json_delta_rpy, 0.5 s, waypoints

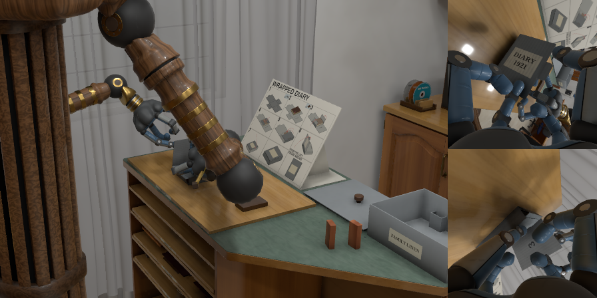R 611 -111 54, 45 65 -61, 34 51 79, 15, tips 0 -1 179, 34 0 132, 0 34 132, -35 0 132. L 672 -12 123, 22 -73 -65, 81 -24 54, 73, tips 0 84 178, 34 0 132, 0 -9 178, -35 0 132. Base. Camera -1124 -1107 902, 83 42 -36, 46 -89 0

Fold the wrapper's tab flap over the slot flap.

{"right": {"position": {"x": 0.6, "y": 1.2, "z": -2.0}, "rotation": {"roll": -0.2, "pitch": 0.1, "yaw": 0.0}, "grip": 0.10, "thumb": {"thumb_x": 0.0, "thumb_y": -5.0, "thumb_z": 2.0}, "index": {"index_x": 0.1, "index_y": 0.0, "index_z": -0.1}, "middle": {"middle_x": 0.1, "middle_y": 0.3, "middle_z": 0.5}, "ring": {"ring_x": -0.1, "ring_y": 0.0, "ring_z": -0.1}}, "left": {"position": {"x": 14.4, "y": 32.7, "z": -75.7}, "rotation": {"roll": -2.9, "pitch": -1.0, "yaw": 1.2}, "thumb": {"thumb_x": 0.0, "thumb_y": 0.3, "thumb_z": -0.1}, "index": {"index_x": 0.1, "index_y": 0.0, "index_z": 0.4}, "middle": {"middle_x": 0.7, "middle_y": -0.8, "middle_z": 1.9}, "ring": {"ring_x": 0.3, "ring_y": -0.1, "ring_z": 0.3}}, "base": {"forward": -0.1, "left": -0.2, "turn_left": 0.0}}
